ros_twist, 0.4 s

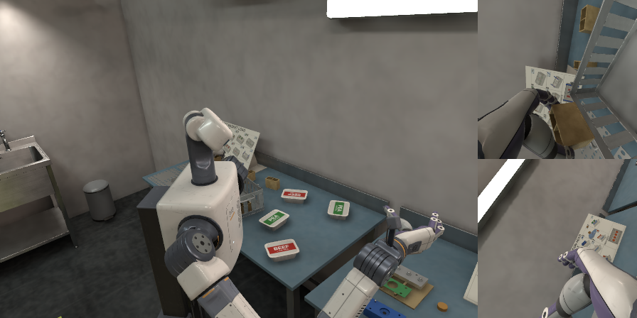R 614 -32 484, 4 100 6, 99 -3 -13, 96, tips 15 -12 123, 21 106 124, 4 106 125, -13 107 122, -28 104 102. L -212 894 212, -44 53 -73, -76 -65 0, 75, tips 14 -1 125, 24 -91 125, 7 -91 125, -10 -43 56, -22 -42 51. Base. Camera 376 -849 1013, -22 89 -41, 97 21 -9

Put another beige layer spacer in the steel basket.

right_twist: {linear: {x: 0.000, y: 0.000, z: 0.000}, angular: {x: 0.00, y: 0.00, z: 0.00}}
right_gripper: {position: 0.096}
right_thumb: {thumb_x: 0.000, thumb_y: 0.000, thumb_z: 0.000}
right_index: {index_x: 0.000, index_y: 0.000, index_z: 0.000}
right_middle: {middle_x: 0.000, middle_y: 0.000, middle_z: 0.000}
right_ring: {ring_x: 0.000, ring_y: 0.000, ring_z: 0.000}
right_little: {little_x: 0.000, little_y: 0.000, little_z: 0.000}
left_twist: {linear: {x: 0.000, y: 0.000, z: -0.085}, angular: {x: 0.00, y: 0.00, z: -0.02}}
left_gripper: {position: 0.060}
left_thumb: {thumb_x: 0.000, thumb_y: 0.000, thumb_z: 0.000}
left_index: {index_x: 0.000, index_y: 0.000, index_z: 0.000}
left_middle: {middle_x: 0.000, middle_y: 0.000, middle_z: 0.000}
left_ring: {ring_x: 0.000, ring_y: 0.000, ring_z: 0.000}
left_little: {little_x: 0.000, little_y: 0.000, little_z: 0.000}
cmd_vel: {linear: {x: 0.000, y: 0.000}, angular: {z: 0.000}}
